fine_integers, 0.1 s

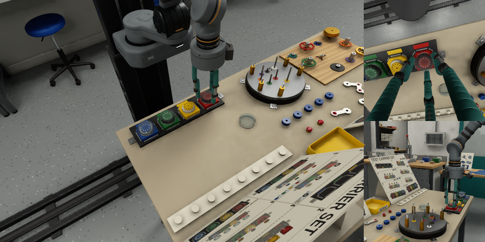R 425 58 45, -1 1 -100, -50 86 1, 50. Base. Camera 906 -279 616, -58 27 -77, 51 86 -8
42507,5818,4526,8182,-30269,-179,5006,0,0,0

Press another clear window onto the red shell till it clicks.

42481,5823,4309,8173,-30267,-180,4120,0,21,0
